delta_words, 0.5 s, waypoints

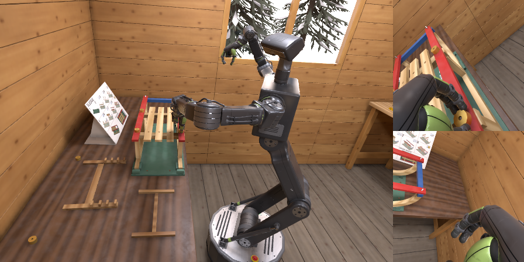R 234 353 1599, 0 100 0, -87 0 48, 34, tips 15 22 125, 24 71 126, 6 72 126, -10 40 66, -22 39 60. L -35 613 1118, -1 100 0, 4 0 -100, 19, tips 16 -30 124, 23 -63 125, 7 -65 126, -10 -43 56, -22 -42 51. Base. Camera 831, 4 48 87, 100 -7 0

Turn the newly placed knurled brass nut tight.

R right 0 open 1t500500500i500500500m500500500r500500500l500500499 L left 2 down 1 near 2 cw 57 close 15t499489497i499504499m499508497r500500500l501501500 B500500500
